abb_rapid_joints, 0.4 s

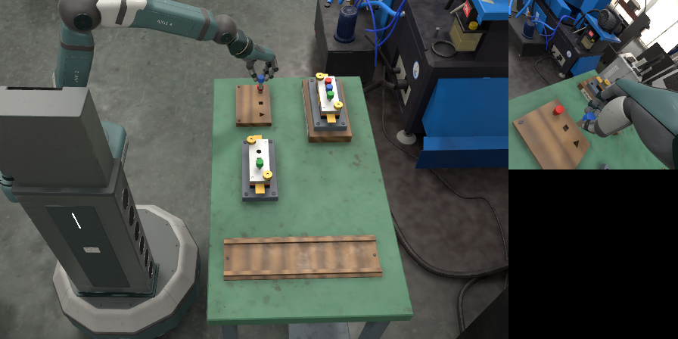R joints 71 11 106 26 0, 248 -513 134, 0 0 -100, 32 -95 0, 13, tips 15 33 125, 24 60 126, 6 62 125. Torso joints 483. Base. Camera -886 -503 1171, 60 0 -80, 1 -100 1
MoveAbsJ [71.4,11.1,106.4,25.8,-0.1], vmax, fine, tool0;
g_MoveTo 13.1;
Set_thumb [14.7,33.0,124.5];
Set_index [23.7,59.8,125.8];
Set_middle [5.8,62.5,125.2];
Set_torso [482.9];
Set_base [0.0,0.0,0.0];

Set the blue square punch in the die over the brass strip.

MoveAbsJ [71.5,10.5,105.7,27.3,0.3], vmax, fine, tool0;
g_MoveTo 0.1;
Set_thumb [16.0,41.9,121.5];
Set_index [22.8,55.2,124.0];
Set_middle [6.2,58.5,123.4];
